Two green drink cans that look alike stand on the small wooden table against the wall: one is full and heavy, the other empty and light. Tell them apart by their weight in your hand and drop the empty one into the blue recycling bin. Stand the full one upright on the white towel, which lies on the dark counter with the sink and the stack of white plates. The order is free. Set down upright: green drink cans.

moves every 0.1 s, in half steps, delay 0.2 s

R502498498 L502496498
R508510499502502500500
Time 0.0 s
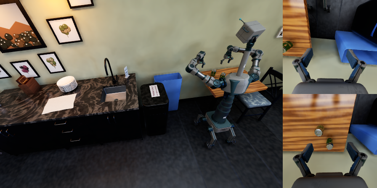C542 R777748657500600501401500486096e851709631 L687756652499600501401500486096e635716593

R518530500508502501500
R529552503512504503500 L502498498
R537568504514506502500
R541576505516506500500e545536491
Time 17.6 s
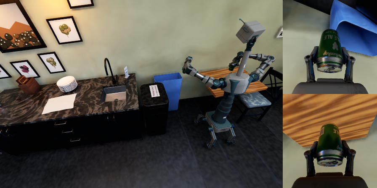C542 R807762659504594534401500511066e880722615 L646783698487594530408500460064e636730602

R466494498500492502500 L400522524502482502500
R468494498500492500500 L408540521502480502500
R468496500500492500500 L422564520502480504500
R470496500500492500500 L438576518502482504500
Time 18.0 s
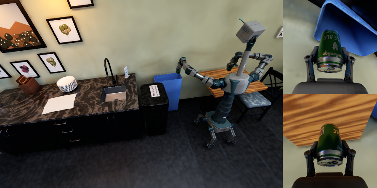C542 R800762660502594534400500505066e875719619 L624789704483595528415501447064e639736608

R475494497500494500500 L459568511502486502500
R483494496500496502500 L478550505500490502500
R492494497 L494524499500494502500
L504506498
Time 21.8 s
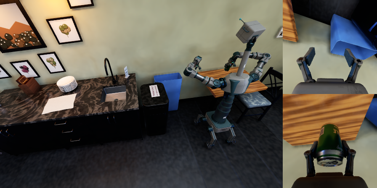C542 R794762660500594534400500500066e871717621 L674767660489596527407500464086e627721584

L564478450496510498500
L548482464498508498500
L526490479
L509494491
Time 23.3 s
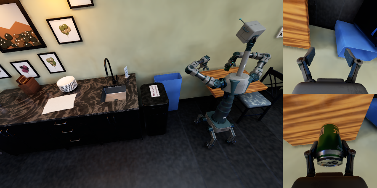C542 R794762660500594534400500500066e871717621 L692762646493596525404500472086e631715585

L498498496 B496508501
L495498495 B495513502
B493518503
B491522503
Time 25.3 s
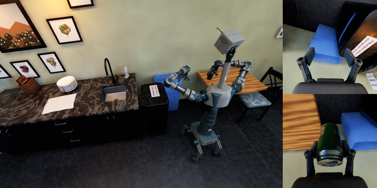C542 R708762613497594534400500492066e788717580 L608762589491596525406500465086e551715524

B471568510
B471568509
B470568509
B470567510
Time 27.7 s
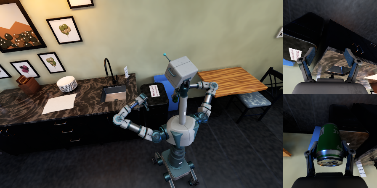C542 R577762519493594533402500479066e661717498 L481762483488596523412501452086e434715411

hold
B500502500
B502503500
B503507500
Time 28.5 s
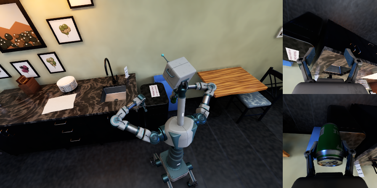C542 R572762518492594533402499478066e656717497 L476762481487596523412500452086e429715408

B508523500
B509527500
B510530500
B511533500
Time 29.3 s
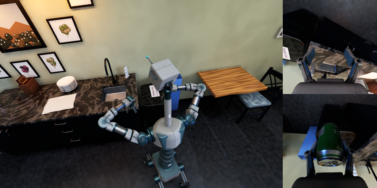C542 R545762516492594533402499478066e631717496 L449762479487596523412500452086e404715407

B516547501
B516550501
B517552500
B518555500
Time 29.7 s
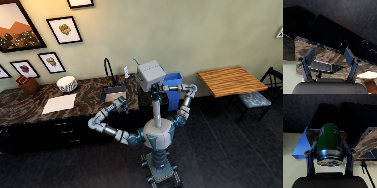C542 R521762515492594533402499478066e604717495 L425762478487596523412500452086e378715405

B519557501
B519558501
B520560500
B521562500
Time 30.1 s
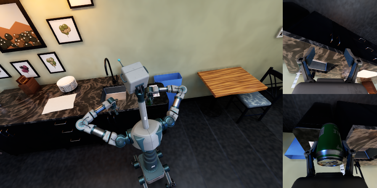C542 R498762514492594533402499478066e585717494 L402762477487596523412500452086e358715404

B521564501
B521565501
B522567501
B523569501
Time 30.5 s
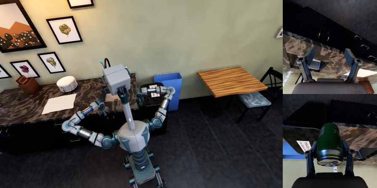C542 R465762513492594533403499478066e548717492 L369762475487596523413500451086e322715402

B523569500
B523570500
B523571501
B523571501
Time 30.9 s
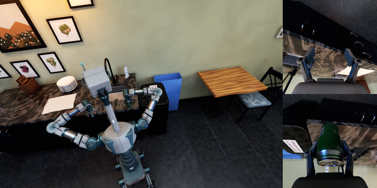C542 R432762511492594533403500478066e516717491 L336762473487596523413500451086e290715400

B523570501
B524571501
B524572501
B524572501
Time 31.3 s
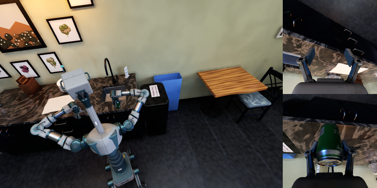C542 R399762509492594533403500477066e483717489 L303762471487596523413500451086e257715398

B523571500
B523571500
B523570501
B523569501
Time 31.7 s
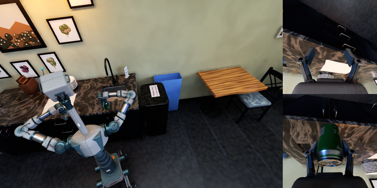C542 R365762507492594533403500477066e449717487 L270762469487596523413500451086e223715396

B523568501
B522568501
B522566500
B521565500
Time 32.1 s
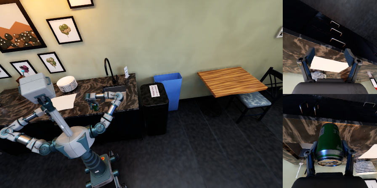C542 R337762506492594533403500477066e425717486 L241762467487596523413500451086e199715394

B521564501
B520561501
B520559501
B519558501
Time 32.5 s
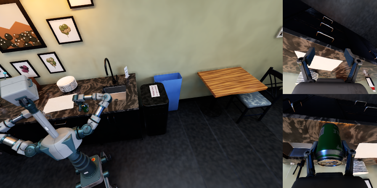C542 R303762503492594533403500477066e388717484 L207762465487596523413501451086e162715392

B518556500
B518553500
B517551501
B516549501
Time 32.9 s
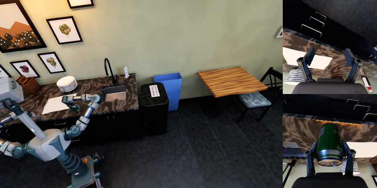C542 R277762502492594533403500477066e361717482 L181762463487596523413500450086e136715390

B515546500
B515543500
B513541500
B512538500
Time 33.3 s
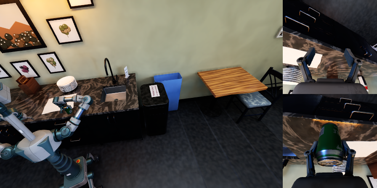C542 R257762501492594533403500476066e344717482 L162762462487596523413501450086e119715389

B512535501
B511532501
B509529500
B508525500
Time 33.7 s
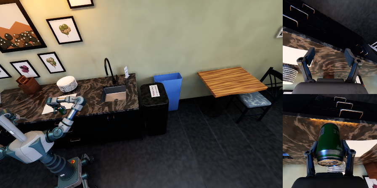C542 R240762499492594533403500476066e326717481 L144762460487596523413501450086e101715387

B508522500
B507519500
B505516500
B504513500
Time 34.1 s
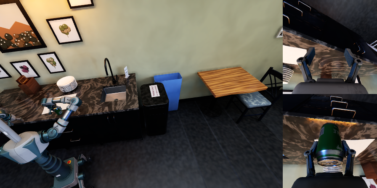C542 R227762499492594533403500476066e312717480 L132762460487596523413501450086e087715387

B503509500
B502506500
hold
hold
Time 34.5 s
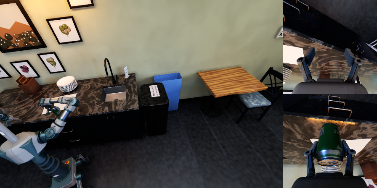C542 R223762498492594533403500476066e308717479 L127762459487596523413501450086e082715386

hold
R490496519
R475496545500498500500
R462498567
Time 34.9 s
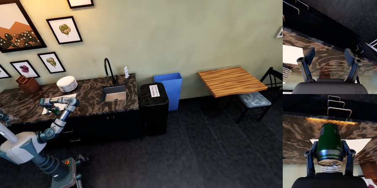C542 R223762499491594533403500476066e308717479 L128762460487596523413500450086e082715386

R453498578502498500500
R452496582502496500500e443500525
R452494584e440496521
R452496584504498502500
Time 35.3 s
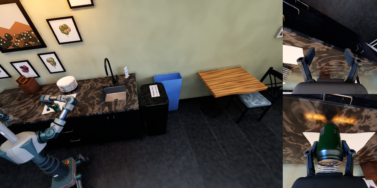C542 R214762515492594532403500475066e299718484 L128762460487596523413500450086e082715386

R450496587504496502500
R452496586
R452498584502496502500
R455512578
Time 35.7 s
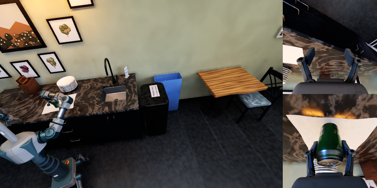C542 R202763537491594532404500472066e281719490 L128762460487596523413500450086e082715386

R460528569504498502500
R475542543
R490548519
R498538504502498500500
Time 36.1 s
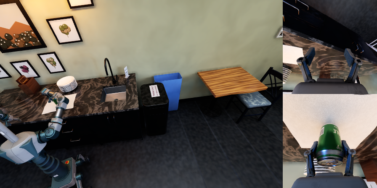C542 R193770551490594532404500471066e268725493 L127762460487596523413500450086e082715386

R502522498e494512503
R503508496e494502501
hold
hold
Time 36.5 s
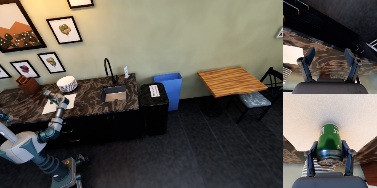C542 R192776552490594533405500470066e268727494 L128762459487596523413500450086e082715386

hold
R502502498500500500530
hold
hold
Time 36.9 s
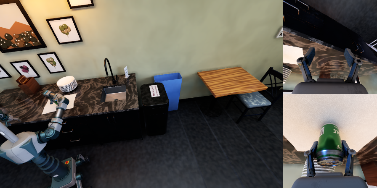C542 R192776552490594533405500470066e268727494 L127762459487596523413500450086e082715386

hold
hold
hold
R504494498
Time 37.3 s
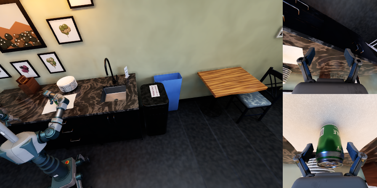C542 R192776552490594533405500470096e268727494 L127762459487596523413500450086e082715386

R507474487
R509450475
R515434460
R518432449
R521436439
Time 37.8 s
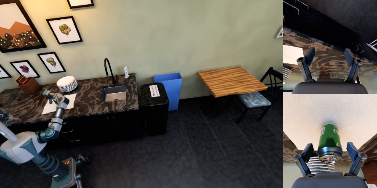C542 R193770549490594533405500470096e271723493 L127762460487596523413500450086e082715386

R524444433498500500500
R525452426
R525458426e530474484
R523464437e524476485
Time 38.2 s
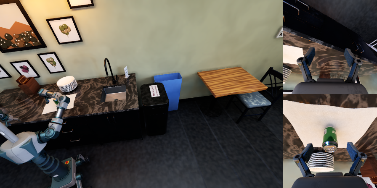C542 R198757535489594534405500470096e280716489 L127762459487596523413500450086e082715386

R518472449
R509486471
R503494492
hold
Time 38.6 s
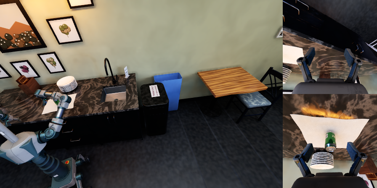C542 R202750523489594533405500470096e285712486 L128762459487596523413500450086e082715386

hold
hold
hold
hold
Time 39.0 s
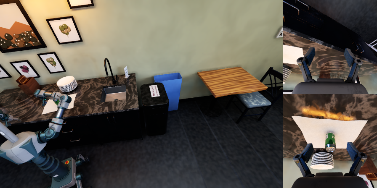C542 R202750522489594533405500470096e285712486 L128762460487596523413500450086e082715386

hold
hold
hold
hold
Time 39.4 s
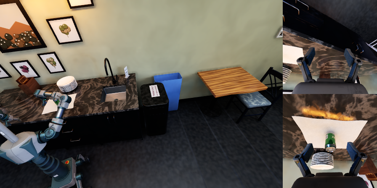C542 R202750522490594533405500470096e285712486 L128762460487596523413500450086e082715386

hold
hold
hold
hold
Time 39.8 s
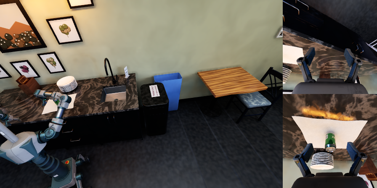C542 R202750522490594533405500470096e285712486 L128762459487596523413500450086e082715386

done
